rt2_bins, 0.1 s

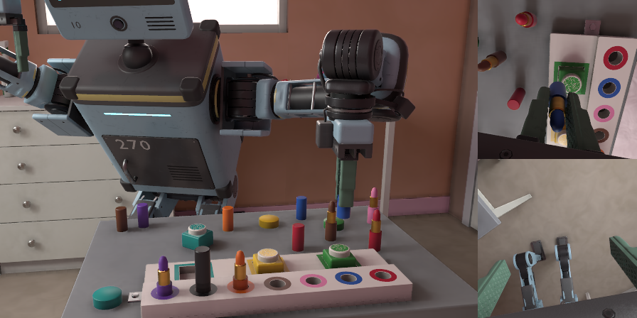R 455 -166 302, 0 0 -100, 0 -100 0, 110. L 544 491 116, -1 -1 -100, 98 18 -1, 18. Base. Camera 1234 485 346, -94 -22 -25, -22 98 -1

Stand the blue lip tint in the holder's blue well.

0 128 128 128 128 128 128 0 144 130 121 128 128 128 255 128 128 128
